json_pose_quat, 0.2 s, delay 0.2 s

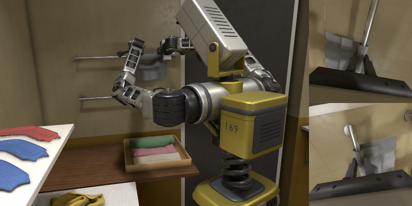R 648 -123 551, 92 -29 -25, -24 9 -97, 20. L 704 35 552, 93 -28 -25, 24 -8 97, 21. Base. Camera -470 558 571, 85 -47 -23, -49 -87 -3
{"right": {"position": [0.648, -0.123, 0.551], "rotation": [0.364, -0.465, 0.641, -0.490], "gripper": 0.020}, "left": {"position": [0.704, 0.035, 0.552], "rotation": [0.488, 0.638, 0.468, 0.368], "gripper": 0.021}, "base": [0.000, 0.000, 0.000]}

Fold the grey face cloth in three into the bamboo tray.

{"right": {"position": [0.640, -0.120, 0.552], "rotation": [0.364, -0.466, 0.641, -0.489], "gripper": 0.018}, "left": {"position": [0.697, 0.037, 0.554], "gripper": 0.018}}
